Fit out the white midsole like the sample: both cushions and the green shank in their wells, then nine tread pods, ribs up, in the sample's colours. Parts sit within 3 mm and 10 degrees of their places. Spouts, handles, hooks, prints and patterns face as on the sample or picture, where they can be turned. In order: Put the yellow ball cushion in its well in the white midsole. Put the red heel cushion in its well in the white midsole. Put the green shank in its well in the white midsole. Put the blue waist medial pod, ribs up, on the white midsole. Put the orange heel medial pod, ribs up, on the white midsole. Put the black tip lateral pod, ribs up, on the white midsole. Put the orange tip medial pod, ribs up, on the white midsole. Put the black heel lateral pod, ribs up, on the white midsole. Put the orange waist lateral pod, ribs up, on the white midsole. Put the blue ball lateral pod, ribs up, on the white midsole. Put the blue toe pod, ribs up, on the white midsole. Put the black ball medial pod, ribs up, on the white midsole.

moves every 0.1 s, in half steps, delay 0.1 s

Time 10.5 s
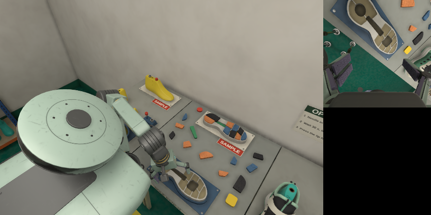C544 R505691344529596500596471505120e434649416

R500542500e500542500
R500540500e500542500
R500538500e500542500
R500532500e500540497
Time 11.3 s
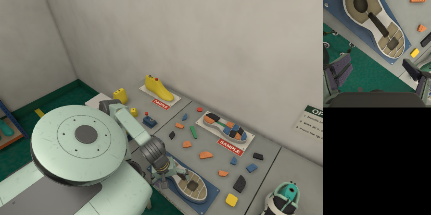C544 R505702344529596500596471505120e434661415

hold
hold
R523504498501506499500e534500509
R550506494504514499500e577500520
R584510489506526500500e632508529
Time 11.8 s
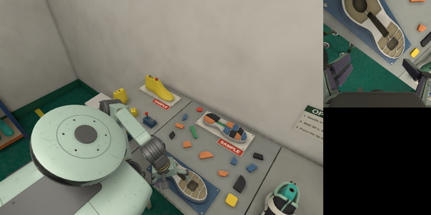C544 R506702344529596500596471503120e436661416

R608512486507534499460e675526530
R626516482509538497460e700550522
R631518480511540497460e685556503
R629518479511540495460e656560487
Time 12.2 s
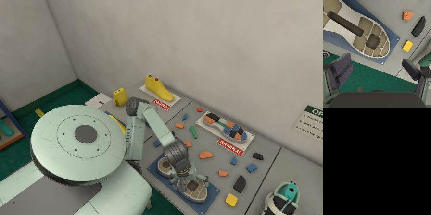C544 R528705341529596498594471480116e471667422

R626518479512538492460e625552478
R616522483513538493460e591536474
R598520487511534495464
R567516492509526495500
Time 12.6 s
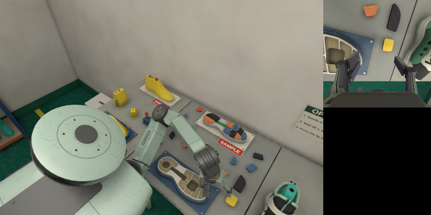C544 R554709337530595497583472452082e498677417

R537512495506516494500
R516506499
hold
hold
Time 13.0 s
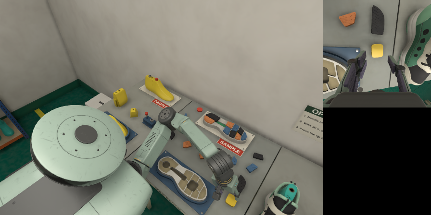C544 R564712335532595498575473440056e504679414

hold
R507506499500502511494
R516516499501502524500
R524532499502502531500
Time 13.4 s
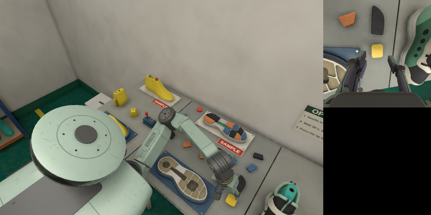C544 R565712335527596497576477439054e507679412

R526544498503500533500
R521548499504500530500
R513544499502502526500
R506534500501502516500
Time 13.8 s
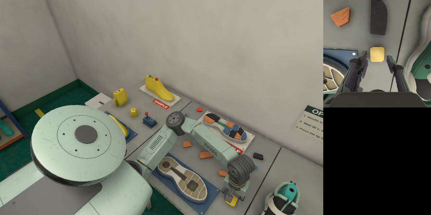C544 R569720335507600499579494439050e514681407

R503520500
R500508500
hold
hold
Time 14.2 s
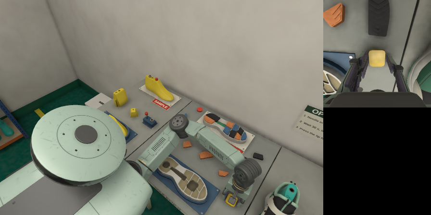C544 R570725335500600500579500438050e517684406

R500500500500500500486
hold
hold
hold
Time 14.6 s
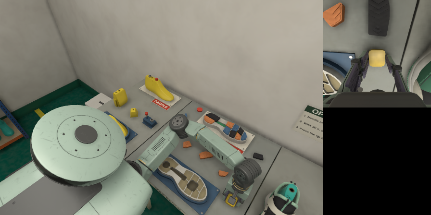C544 R570725335500600500579500438042e517684406

hold
R500500500500500500493
hold
hold
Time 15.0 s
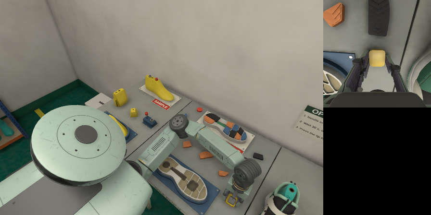C544 R570725335500600500579500438040e517684406

R500476500
R494452503500500497500
R466430511499500484500
R433422522498502474500
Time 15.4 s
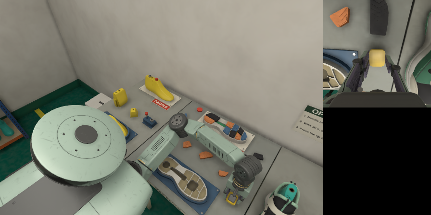C544 R569719335502600500579498438040e516681405

R399440533499504473500
R380470540502504482500
R375494542503504500500
R382506541502504517500
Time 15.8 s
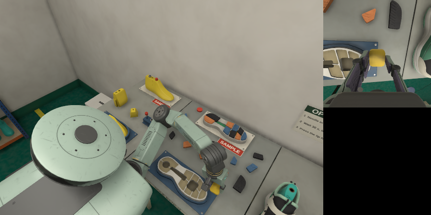C544 R544708344519598500575485436040e494678420

R403520534501506527500
R426530527501506530500e454500519
R459530515499504523500e467490509
R486522505
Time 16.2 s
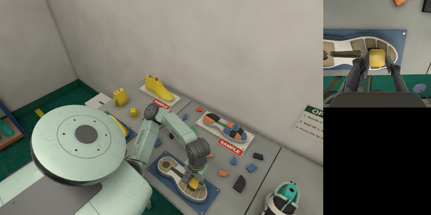C544 R528713350502600500574499433040e484679424

R499512501
R500504500
hold
hold
R500504500
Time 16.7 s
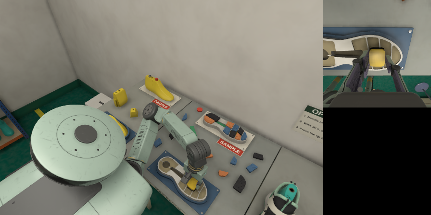C544 R528715350501600500574499433040e484680425

R500508500
R500510500
R500510500
R500510500
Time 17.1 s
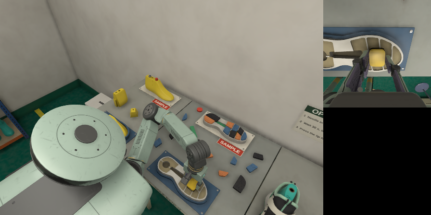C544 R528716350501600500574499433040e484681425

R500510500
R500510500
R500508500500500503510
R500506500500500503507
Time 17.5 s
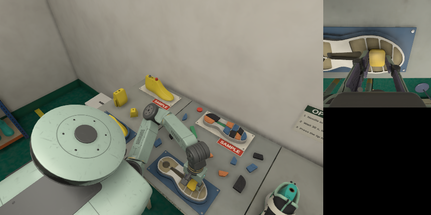C544 R528718350501600500574499433040e484682425

R500504500500500500500
hold
R500498500
R500488500
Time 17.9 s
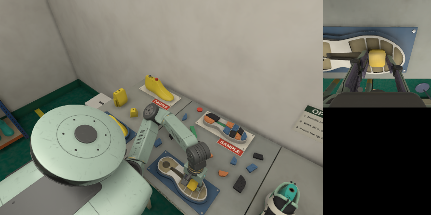C544 R528719350500600500574500433047e484682425

R500478500
R500482500
hold
hold
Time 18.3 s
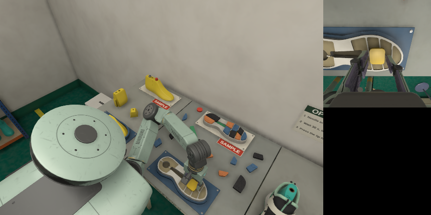C544 R528715350500600500574500433047e484681425

R500500500500500500462
hold
hold
hold
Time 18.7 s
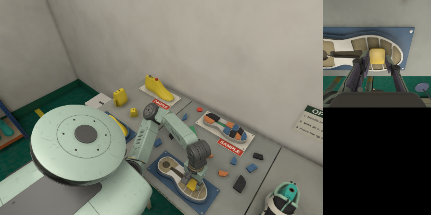C544 R528715350500600500574500433036e484680425

hold
hold
hold
hold
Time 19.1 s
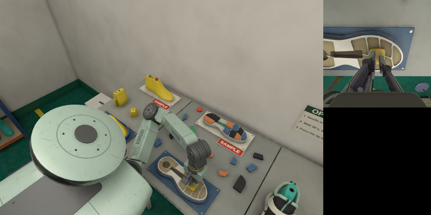C544 R528715350500600500574500433009e484680425

R500502500
R503508500
R504516502
R503520503
R501520501
